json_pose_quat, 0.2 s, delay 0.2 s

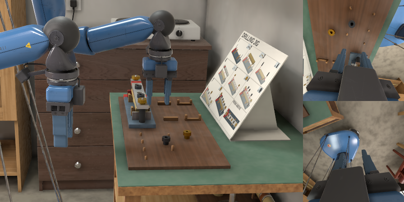R 244 -229 889, 0 0 -100, 0 -100 0, 46. L 448 145 863, -1 0 -100, -99 -14 0, 42. Base. Camera 444 -1202 1295, -1 95 -31, 100 2 4
{"right": {"position": [0.244, -0.229, 0.889], "rotation": [0.001, 1.000, -0.002, 0.000], "gripper": 0.046}, "left": {"position": [0.448, 0.145, 0.863], "rotation": [0.001, 0.756, -0.654, -0.003], "gripper": 0.042}, "base": [0.000, 0.000, 0.000]}

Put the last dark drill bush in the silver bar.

{"left": {"position": [0.474, 0.083, 0.825], "rotation": [0.002, 0.757, -0.654, 0.000]}}
